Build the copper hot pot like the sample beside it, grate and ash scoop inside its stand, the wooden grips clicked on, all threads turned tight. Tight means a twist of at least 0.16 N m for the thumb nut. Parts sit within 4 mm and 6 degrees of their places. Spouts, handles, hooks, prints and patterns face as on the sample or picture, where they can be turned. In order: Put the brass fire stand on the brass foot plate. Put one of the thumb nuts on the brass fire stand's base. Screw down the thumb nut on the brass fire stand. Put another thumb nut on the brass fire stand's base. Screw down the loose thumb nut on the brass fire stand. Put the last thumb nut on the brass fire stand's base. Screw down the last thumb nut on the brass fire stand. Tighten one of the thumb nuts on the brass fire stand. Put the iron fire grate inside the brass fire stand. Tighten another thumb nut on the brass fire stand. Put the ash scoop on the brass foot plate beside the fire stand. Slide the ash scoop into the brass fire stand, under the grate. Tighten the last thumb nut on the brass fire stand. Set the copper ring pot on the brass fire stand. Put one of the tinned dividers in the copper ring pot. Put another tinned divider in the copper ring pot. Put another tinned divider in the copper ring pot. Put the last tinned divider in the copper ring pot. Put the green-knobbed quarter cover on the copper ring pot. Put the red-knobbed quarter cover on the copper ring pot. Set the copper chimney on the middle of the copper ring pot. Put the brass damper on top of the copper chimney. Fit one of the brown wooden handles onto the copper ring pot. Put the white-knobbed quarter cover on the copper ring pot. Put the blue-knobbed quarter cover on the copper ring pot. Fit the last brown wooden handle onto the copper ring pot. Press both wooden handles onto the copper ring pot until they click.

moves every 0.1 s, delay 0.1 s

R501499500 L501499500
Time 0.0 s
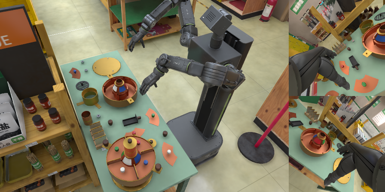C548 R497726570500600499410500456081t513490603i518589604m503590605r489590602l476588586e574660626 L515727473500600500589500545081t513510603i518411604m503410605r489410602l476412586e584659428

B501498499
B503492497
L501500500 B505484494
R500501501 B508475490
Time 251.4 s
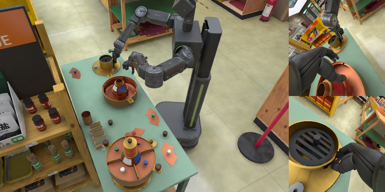C548 R449786611494597476465521591010t512528604i520551605m505550605r492535547l482535543e505703648 L484752541500600500564500424051t512493604i520429605m505429605r492467556l482467550e522687455

hold
Rt501506498i500497499m500497499r500501500
Rt500501500i500499500m500499500r500501500
Rt500499500i500501500m500501500r500499500
Rt500499500i500502500m500502500r500499500
Rt500498500i500502500m500502500
Rt500498500i500503500m500503500
Rt500497500i500503500m500503500r500500501l500500501
Ri500503500m500503500r500500503l501498502
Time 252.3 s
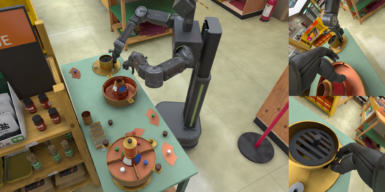C548 R449786611494597476465521591017t512524605i520554605m505554605r492535547l482535543e505703648 L484752541500600500564500424051t512493604i520429605m505429605r492467556l482467550e522687455

Rr500499503l500498504
Rr500499505l500499503
Rl500500502
Rr500500504l500500501
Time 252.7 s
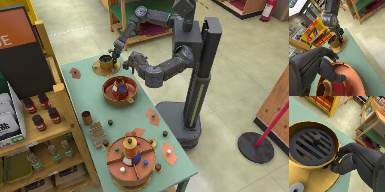C548 R449786611494597476465521591021t512523605i520556605m505556605r492534553l482533547e505703648 L484752541500600500564500423051t512493604i520429605m505429605r492467556l482467550e522687455

Rr500500502l500500501
Rl500500501
Rr500500501l501500503
hold
Rl500500501
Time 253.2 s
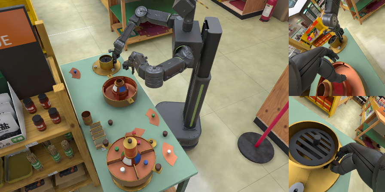C548 R449786611494597476465521591021t512523605i520556605m505556605r492534555l482533549e505703648 L484752541500600500564500424051t512493604i520429605m505429605r492467556l482467550e522687455

R501496500
R501490500
R501481500
R501474501
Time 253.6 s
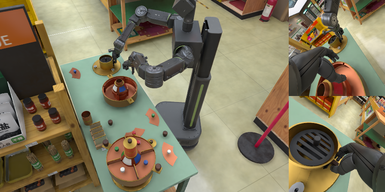C548 R449785610494597476465521591021t512523605i520556605m505556605r492534556l482533550e505702648 L484752541500600500564500424051t512493604i520429605m505429605r492467556l482467550e522687455

R501473501
R501477501
R501485500
R501491500
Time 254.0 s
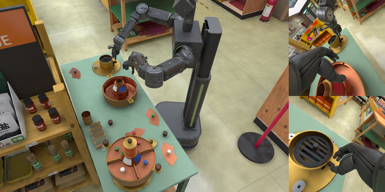C548 R449777611494597476465521591021t512523605i520556605m505556605r492534556l482533550e507698650 L484752541500600500564500423051t512493604i520429605m505429605r492467556l482467550e522687455

R501496500
hold
hold
R501493501500499500500t500499500i500501500m500501500e499489495 L496500504500499500500t500499500i500501500m500501500
R500486501500498500500t500494500i500506500m500506500e500481494 L490502508500498500500t500495500i500505500m500505500
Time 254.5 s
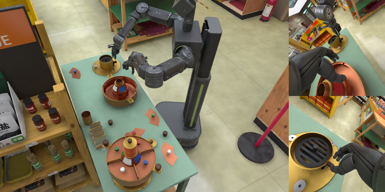C548 R449775610494597476465521591021t512523605i520556605m505556605r492534556l482533550e507697650 L484752541500600500564500424051t512492604i520429605m505429605r492467556l482467550e521687455

R498476503501493500500e503476498 L480507516500497500500i500505500
R496471505502488499500e505479503 L471512522500495500500t500495500i500505500m500505500
R493472507503482499500e507483507 L461518529500494500500t500496500i500505500m500505500
R492477508504479499500 L455523534500492501500t500496500i500505500m500505500
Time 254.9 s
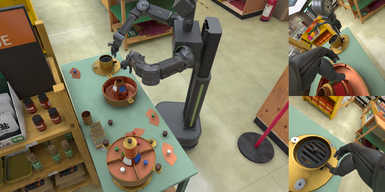C548 R448770611495597476460520589032t512517605i520562605m505562605r492534556l482533550e508691650 L479754545500600500567500425041t512488605i520434605m505434605r492467556l482467550e516687460

R491483509504477500500 L451527537500492501500t500496500i500505500m500505500
R491487509504476500500 L450528537500491501500t500496500i500505500m500505500
R491491509504476501500 L450529537500491501500t500496500i500505500m500505500e466518553
R491494509504475501500 L450529537500491501500t500496500i500505500m500505500
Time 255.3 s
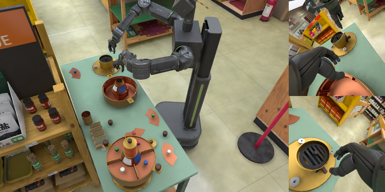C548 R445763614502598480439517578033t512517605i520562605m505562605r492534556l482533550e510687653 L464762556501600500573499431030t513483605i520441605m505441605r492467556l482467550e504690474

R491496509504475501500 L451530537500492501500t500495500i500505500m500505500
R491498508504475502500 L451530536500492501500t500495500i500505500m500505500
R491499508504476502500 L453531534500492501500t500495500i500505500m500505500
R491500508503476502500 L456531531501492501500t500495500i500505500m500505500
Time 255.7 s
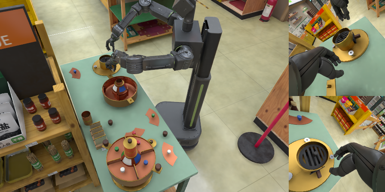C548 R442762617506599486420513558033t512517605i520562605m505562605r492534556l482533550e512687656 L448772568501600499579499438018t513478605i520447605m505447605r492467556l482467550e495697492

R491501508503476502500 L464530527501493502500t500495500i500505500m500505500
R492501508503476502500 L472527521501495502500t500495500i500505500m500505500
R492503508503476503500 L481523514500496502500t500495500i500506500m500505500
R492504508503476503500 L488518508t500495500i500505500m500505500e500517522
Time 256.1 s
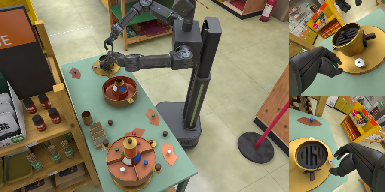C548 R439763620507599492406509532033t512517605i520562605m505562605r492534556l482533550e514689661 L434783579501600500583499445005t513471605i520454606m505454606r492467556l482467550e492709509

R492506507503476504500 Lt500495500e500508514
R492508508503476504500 Lt500495500
R492511508502476504500 L500501499t500496499i499503499m500502499
R491514508502476504500 Lt501489496i498506498m500506497r500499498l500500499
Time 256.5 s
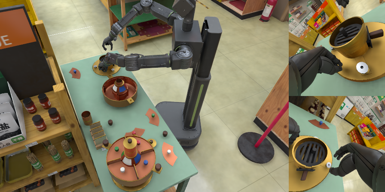C548 R436765623505600497400505506033t512517605i520562605m505562605r492534556l482533550e515692663 L432786580500600500584500446000t513466605i520457606m505458606r492467556l482467550e492711512

R492521507502476503500 Lt501484493i497508496m499508495r500500497l500500498
R493526507502477503500 Lt501488495i498506497m499505497l501500498
R495532505501481503500 Lt500497499i500502499m500501499r500500498l501500498
R496535504501486503500e496524496 Lm501501500r500500498l500500498
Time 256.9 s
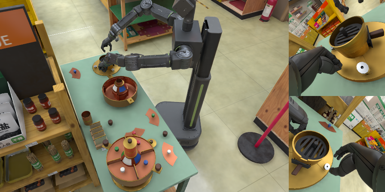C548 R433772626502600500402502480033t512517605i520562605m505562605r492534556l482533550e515699664 L431787580500600500584500446000t512463604i519458605m504459604r492467553l483467548e492711512

R498531502500492502500e495520494 Lr500500498l500500498
R499523501 Lr500499498l500499499
R501513500
hold
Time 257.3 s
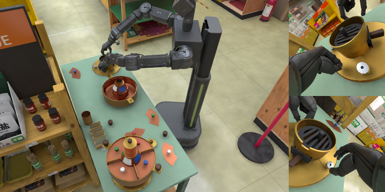C548 R432781627500600500404500471033t512517605i520562605m505562605r492534556l482533550e514703663 L431787580500600500584500446000t513464604i520458605m505459605r492466551l482467546e492711512

hold
hold
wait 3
R502499498
hold
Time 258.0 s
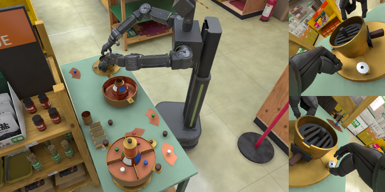C548 R432782627500600500404500470033t512517605i520562605m505562605r492534556l482533550e514704663 L431787580500600500584500446000t513464604i520458605m505459605r492466550l482466546e492711512

Lt500497499
hold
R501499499
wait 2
R501502499 L501501499
R501505499 L501502499
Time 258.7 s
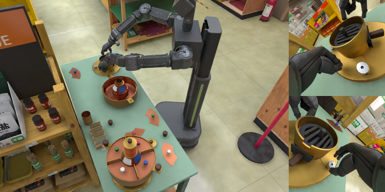C548 R432782627500600500404500470033t512517605i520562605m505562605r492534556l482533550e514704663 L431787580500600500584500446000t513465604i520458605m505459605r492466550l482466546e492711512

R501510499 L502505499
R501512499500499501500 L502506499
R501512499 L502508499
R501509499 L501509499m499501499
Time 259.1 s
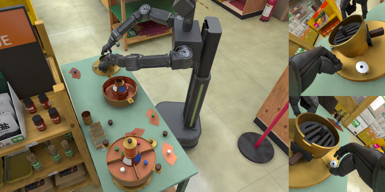C548 R431785627500600500405500470033t512517605i520562605m505562605r492534556l482533550e513706662 L432788580500600500584500446000t513465604i520458605m505459605r492466550l482466546e492712513

R501505500500500500500 L501509499
L501507499
L502506499t501492497i498504498m500504498r500500501
L501507499t502483493i497509497m500508496r500499500
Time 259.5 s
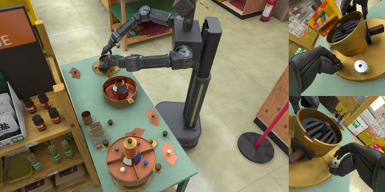C548 R432787627500600500405500470033t512517605i520562605m505562605r492534556l482533550e513708662 L432790580500600500584500446000t512464604i520458605m504459605r492466551l482466546e492713513

L501507499t504475487i496513494m499512493r500499499l500500499
Lm499511493r500500498l500500498
Lr500500498
R501500499 Lr500500498l500499498
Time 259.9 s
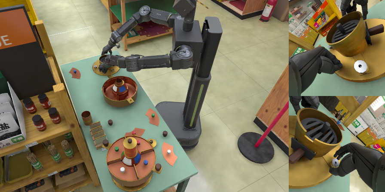C548 R432788627500600500405500470033t512517605i520562605m505562605r492534556l482533550e513708662 L431790581499600500584501446000t512461603i519460605m505460604r492465550l482466545e492714514

hold
Lr499499499
Rt500506500i500495500m500495500
Lr500499499
Rt500506500i500495500m500495500
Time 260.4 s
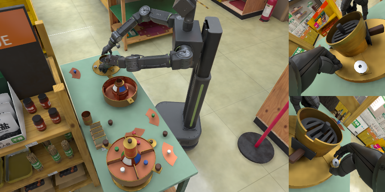C548 R432788627500600500405500470030t512518605i520561605m505561605r492534556l482533550e513708662 L431790581499600500584501446000t512461603i519461604m505461604r491464548l482465543e492714514

Rt500505500i500495500m500495500
Rt501500500i500495500m500495500
Ri500494500m500500499
Rt501507498i499497499m500497499
